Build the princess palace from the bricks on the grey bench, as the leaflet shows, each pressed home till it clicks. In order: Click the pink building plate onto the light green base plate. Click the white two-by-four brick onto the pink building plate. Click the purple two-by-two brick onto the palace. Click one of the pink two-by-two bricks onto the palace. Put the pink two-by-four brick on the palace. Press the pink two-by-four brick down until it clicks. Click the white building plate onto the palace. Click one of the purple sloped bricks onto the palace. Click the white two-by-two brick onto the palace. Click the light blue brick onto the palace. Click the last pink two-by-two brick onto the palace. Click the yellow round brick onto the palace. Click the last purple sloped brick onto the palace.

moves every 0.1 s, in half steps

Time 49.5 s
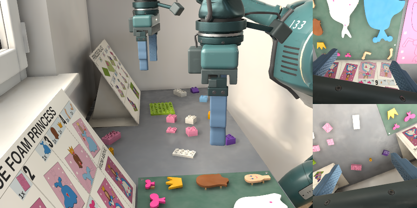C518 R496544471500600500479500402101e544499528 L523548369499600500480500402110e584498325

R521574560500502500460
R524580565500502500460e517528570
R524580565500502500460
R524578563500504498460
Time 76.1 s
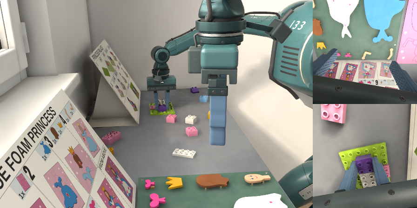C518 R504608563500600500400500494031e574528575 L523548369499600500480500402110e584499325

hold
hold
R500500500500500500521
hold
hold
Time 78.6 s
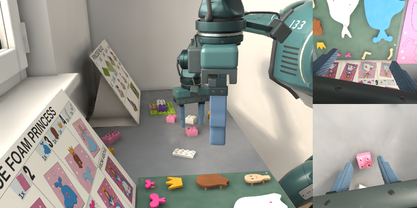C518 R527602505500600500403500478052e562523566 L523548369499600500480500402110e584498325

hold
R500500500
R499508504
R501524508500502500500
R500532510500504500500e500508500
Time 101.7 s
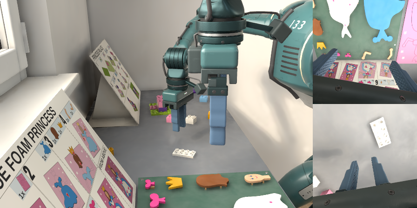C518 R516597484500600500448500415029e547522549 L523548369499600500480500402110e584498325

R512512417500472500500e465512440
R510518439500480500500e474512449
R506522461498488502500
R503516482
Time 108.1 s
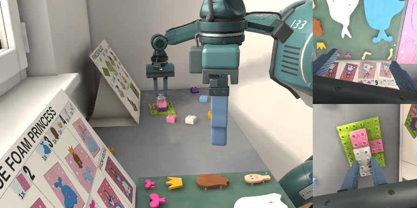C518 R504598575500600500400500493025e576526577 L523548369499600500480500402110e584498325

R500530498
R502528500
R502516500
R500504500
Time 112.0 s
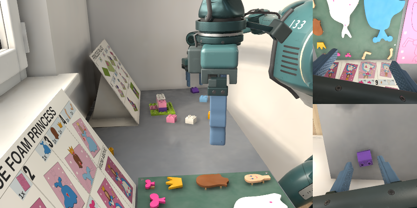C518 R545604626500600500404500473052e605530585 L523548369499600500480500402110e584498325

R500538500
R500534500
R500522500
R500510500
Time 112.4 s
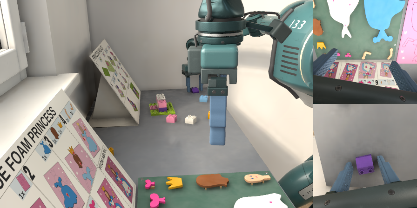C518 R545610626500600500404500473052e603531585 L523548369499600500480500402110e584498325

hold
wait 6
R500500500500500500460
R500500500500500500460
R500500500500500500460
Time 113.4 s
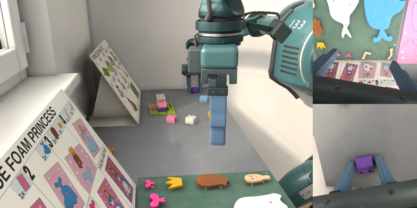C518 R545610626500600500404500473039e602532585 L523548369499600500480500402110e584498325

R500500500500500500460
R500500500500500500466
hold
R500484500
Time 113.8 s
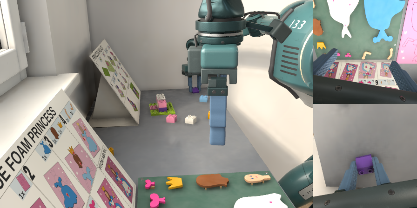C518 R545610626500600500404500473031e602532585 L523548369499600500480500402110e584498325

R498458500
R490442484500502500500
R474442459500504500500
R460454437500506500500
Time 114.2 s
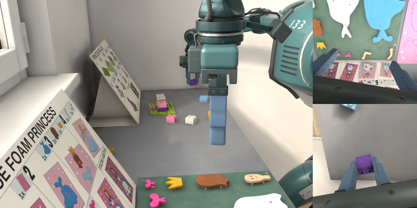C518 R542599622500600500403500474031e606529585 L523548369499600500480500402110e584498325

R454474424500508500500
R448486419498508500500e478488496
R447490416498508500500e470484495
R445490414500508500500
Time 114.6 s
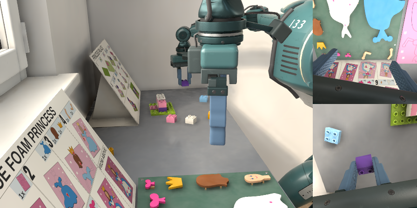C518 R529595602500600500402500481031e602526585 L523548369499600500480500402110e584498325

R447492414500508500500
R449492417498506500500
R449492417498506500500
R447490416500508502500e450488486
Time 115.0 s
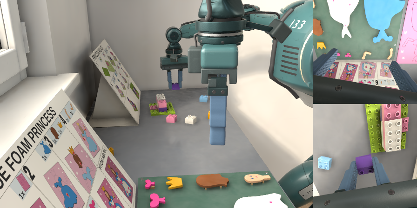C518 R518593584501600500401501486031e593525583 L523548369499600500480500402110e584498325

R447490416500508502500e448484481
R450492421500506500500
R457494428500506500500
R465500444500506500500
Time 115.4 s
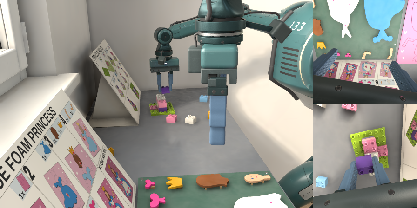C518 R507591567500600501400500491031e581522578 L523548369499600500480500402110e584499325

R476512460
R485516477
R493514491
R498508498
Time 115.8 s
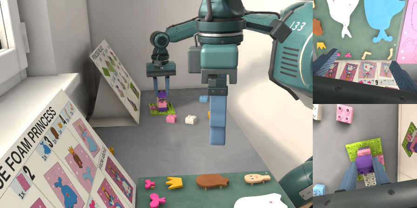C518 R505594563500600500400500492031e576523576 L523548369499600500480500402110e584499325

hold
R500500502
hold
hold
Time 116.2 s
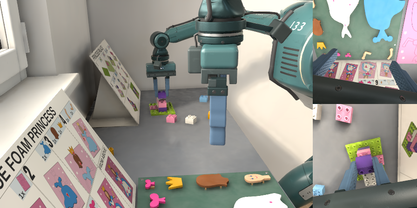C518 R505594563500600500400500492031e576523576 L523548369499600500480500402110e584499325

R500506498
R500510498500502500500
R500512500
R500512500
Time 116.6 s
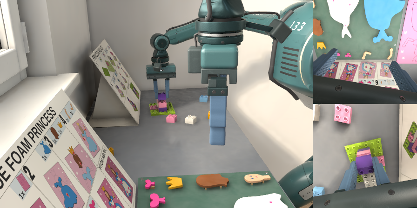C518 R505596563500600500400500493031e576524576 L523548369499600500480500402110e584499325

R500510500
R500506502
R500504502
R500504500
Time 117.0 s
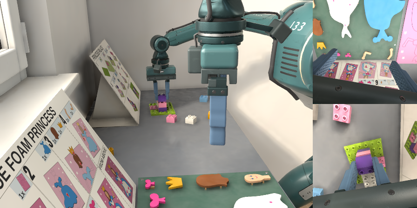C518 R505597563500600500400500493031e576525576 L523548369499600500480500402110e584499325

R500504500
R500504500
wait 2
R500508500
R500514500
R500520500
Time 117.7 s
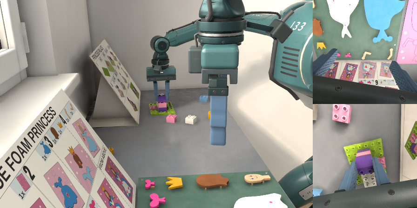C518 R505598563500600501400500493031e576525576 L523548369499600500480500402110e584499325

R500522500
R500518500
hold
R500510500
R500504500
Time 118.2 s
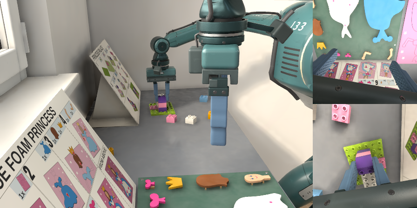C518 R505599563500600501400500493031e575526576 L523548369499600500480500402110e584499325

R500502500
R500500500
hold
hold
R502500500498500500521
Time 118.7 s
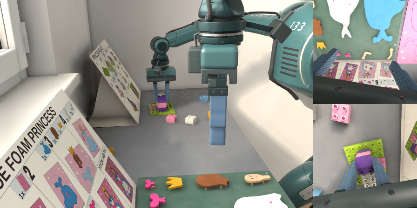C518 R504599563500600500400500493032e576526576 L523548369499600500480500402110e584499325

hold
R500500500500500500500
hold
hold
hold
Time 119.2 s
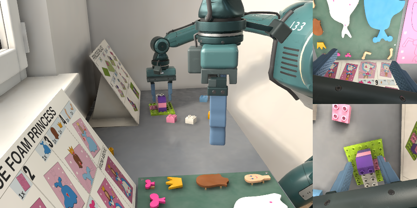C518 R505599563500600500400500493052e576526576 L523548369499600500480500402110e584499325

R500486500
R500458498e504476501
R512448486500486500500
R532460463500462500500
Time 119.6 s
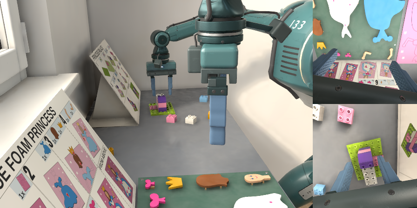C518 R506592562500600500401500489052e577522577 L523548369499600500480500402110e584498325

R548486445500446500500
R555508438500440500500
R559524435500438500500
R557528434498438498500
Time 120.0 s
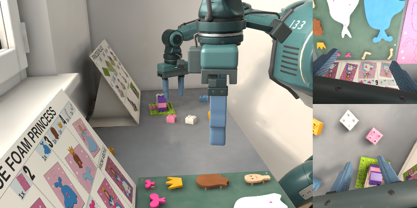C518 R517592548499600501415500447052e584522580 L523548369499600500480500402110e584499325

R555528436498440498500e508504503
R552528442498444500500e508502503
R542528452498456500500
R530530466500470500500
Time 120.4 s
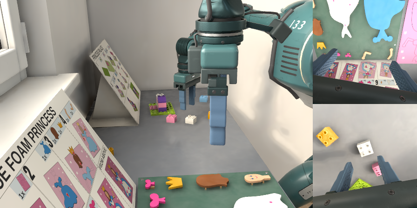C518 R528598536500600500443500418052e585524580 L523548369499600500480500402110e584499325

R515524480500482500500
R507510493
R502502498
hold
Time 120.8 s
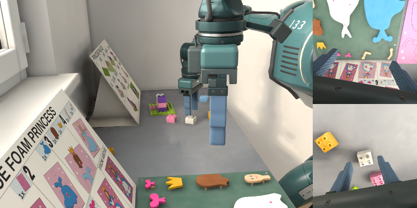C518 R530601533500600500450500413052e584525580 L523548369499600500480500402110e584499325

hold
R498518502
R498536502500498500500
R498538500
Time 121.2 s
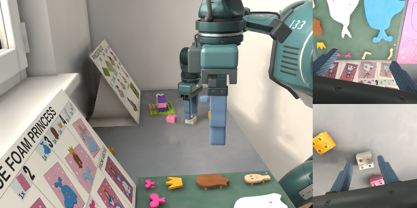C518 R530606534500600500451500413052e583526580 L523548369499600500480500402110e584499325

R500528500
R500514500500500500500
hold
R500500500
hold
R500500500500500500460
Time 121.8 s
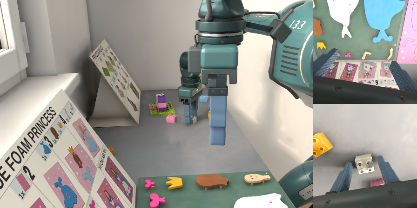C518 R530609534500600500451500413052e582528580 L523548369499600500480500402110e584499325

R500500500500500500460
R500500500500500500460
R500500500500500500462
hold
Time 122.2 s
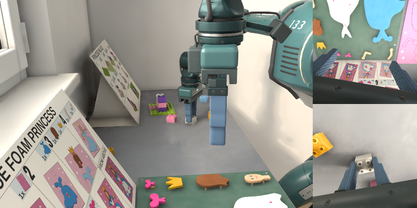C518 R530609534500600500451500413031e582528580 L523548369499600500480500402110e584499325

hold
R500496500
R500474500
R498448502500504500500
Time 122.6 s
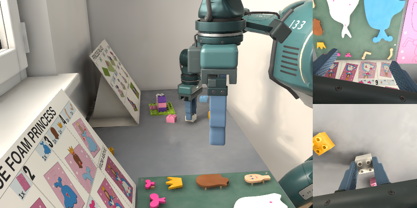C518 R530607534500600500451500413031e583527580 L523548369499600500480500402110e584499325

R493426507500520500500e515470505
R487420518500538500500e514468502
R471438544500548498500
R453462565500552498500
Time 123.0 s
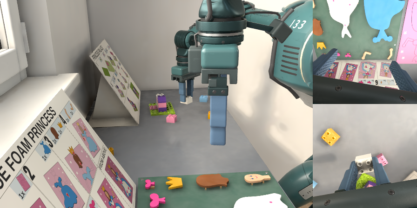C518 R525591540500600500427500431031e586522581 L523548369499600500480500402110e584498325

R445480576500552500500
R444490580502552500500
R444492580502552500500
R445492578502550502500
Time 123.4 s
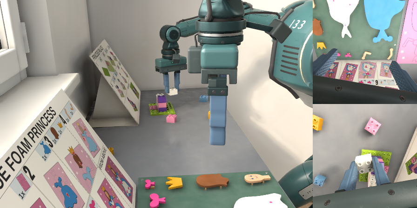C518 R513588558501600499406500465031e584522580 L523548369499600500480500402110e584498325

R450496571502544502500e472492487
R455500562502538500500e474498488
R466506547502528500500e478502488
R481518531502518500500e483504491
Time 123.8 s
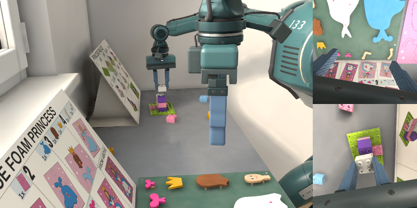C518 R505588569500600500401500489031e578521577 L523548369499600500480500402110e584499325

R490514514e492506497
R497510504500502500500
hold
hold
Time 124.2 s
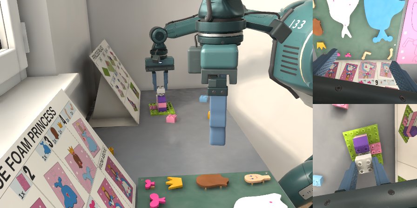C518 R504590571500600500400500493031e577522577 L523548369499600500480500402110e584498325

hold
R500504500
R500510500
R500516500
R500516500
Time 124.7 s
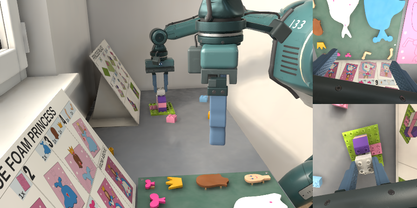C518 R504592571500600500400500492031e577523576 L523548369499600500480500402110e584498325

R500512500
R500506498
R500504498
R500506498
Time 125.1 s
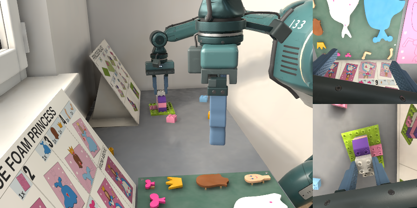C518 R504594571500600500400500492031e576524576 L523548369499600500480500402110e584498325

R500508500
R500506500
R500504500
R500504500
hold
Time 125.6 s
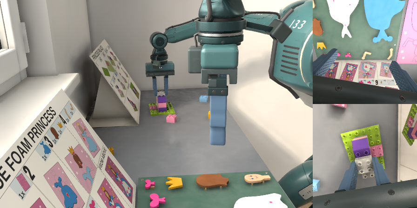C518 R504595571500600500400500493031e576524576 L523548369499600500480500402110e584498325

R500504500
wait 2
R500510500
R500516500
R500520500500498500500
R500522500
hold
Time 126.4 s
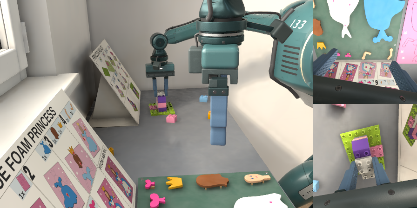C518 R504596571500600500400500492031e576525576 L523548369499600500480500402110e584498325

hold
R502512500500500500500
R502504500
R500502500
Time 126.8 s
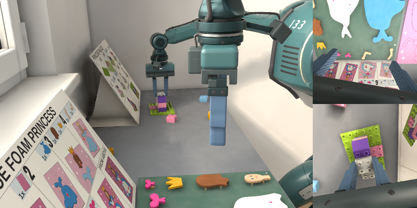C518 R504596571500600500400500492031e576525577 L523548369499600500480500402110e584499325

hold
hold
R500502500500500500521
hold
hold
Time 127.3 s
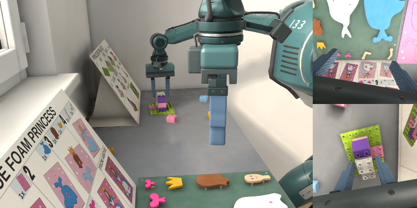C518 R504597571500600500400500492047e576525577 L523548369499600500480500402110e584498325

hold
R500494500
R500470500
R502444500500496500500
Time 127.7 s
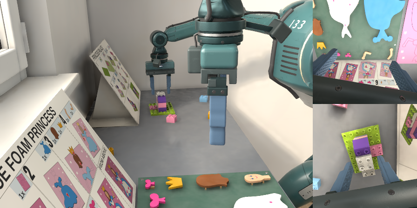C518 R504592571500600500400500492052e577524577 L523548369499600500480500402110e584498325

R515426507500478500500
R534426518500458500500e540470515
R560456530500450500500
R581492538500450498500
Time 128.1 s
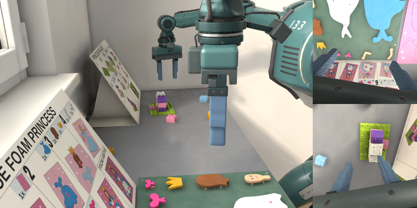C518 R514580575499600500408500462052e586519580 L523548369499600500480500402110e584499325

R592512543500450498500
R592514543498450500500
R592516543498450498500
R592518543500450498500
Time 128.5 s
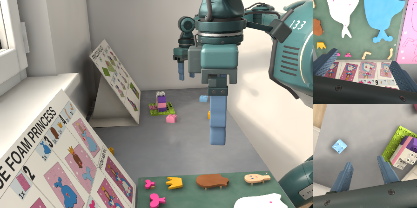C518 R532583584500600500425500433052e606525585 L523548369499600500480500402110e584499325

R590524543500450500500
R583534540500450500500
R558552528500454498500
R532566515500460498500
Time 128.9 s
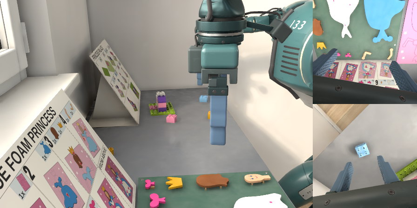C518 R550593592500600500458500409052e623530585 L523548369499600500480500402110e584499325

R515562507500470498500
R504548503500482500500
R500528500500492500500
hold
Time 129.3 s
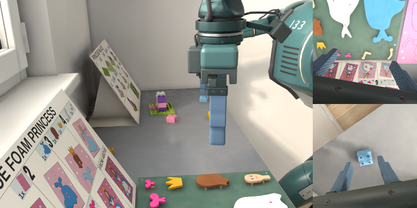C518 R551602593500600500470500405052e623531585 L523548369499600500480500402110e584499325

hold
hold
R498518500
R500534498
R500536498
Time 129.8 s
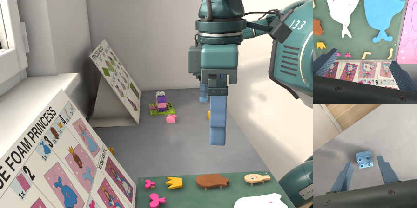C518 R551605593500600500469500405052e622531585 L523548369499600500480500402110e584499325

R500528500
R500516500
hold
R500500500
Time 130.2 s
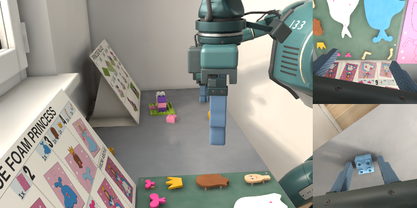C518 R551609593500600500469500405052e621531585 L523548369499600500480500402110e584499325

hold
R500500500500500500460
R500500500500500500460
R500500500500500500460
R500500500500500500460
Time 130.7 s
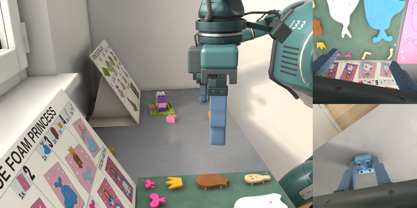C518 R551609593500600500469500405034e621531585 L523548369499600500480500402110e584499325

R500500500500500500466
hold
R498496500
R492474499
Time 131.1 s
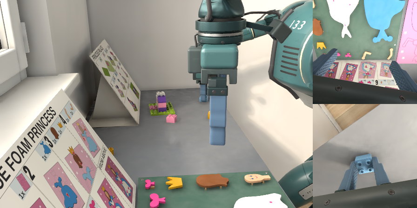C518 R550608593500600500469500405031e621531585 L523548369499600500480500402110e584499325

R480452499500504500500
R458448495500524500500
R433454491500546500500e441478502 Le500500500
R421462489500558500500
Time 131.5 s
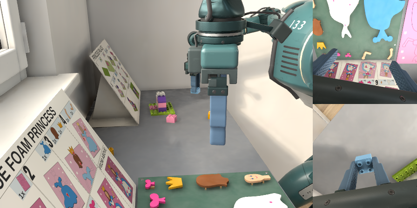C518 R542599591500600500453500412031e614529586 L523548369499600500480500402110e584499325

R414464490502560500500
R417470488500560500500
R415470486500560502500
R416472482502560500500
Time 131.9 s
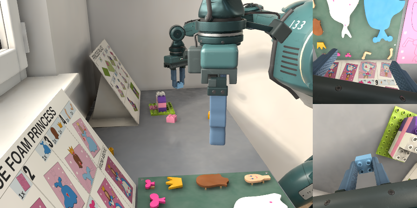C518 R521591588500600500415500447031e596524584 L523548369499600500480500402110e584499325

R419472475502560500500
R429476466500556502500e431480475
R439484462500550502500
R455496468500538500500
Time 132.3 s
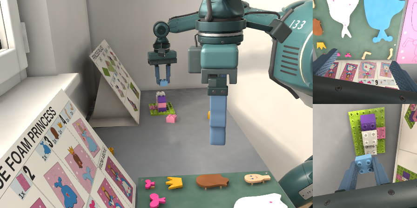C518 R506586581500600500401500485031e581520578 L523548369499600500480500402110e584498325

R471512477500522500500
R487514490500510502500
R496510497
R500504500
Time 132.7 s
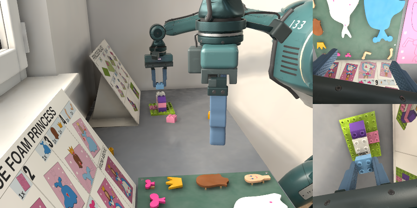C518 R503589579500600500400500492031e577521576 L523548369499600500480500402110e584499325

R500502500
hold
hold
R502504500
R502510500
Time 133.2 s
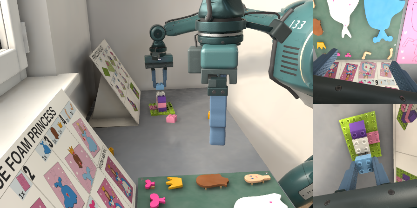C518 R503589579500600500400500492031e577522576 L523548369499600500480500402110e584499325

R500514500
R500518500
R500518500
R500516500
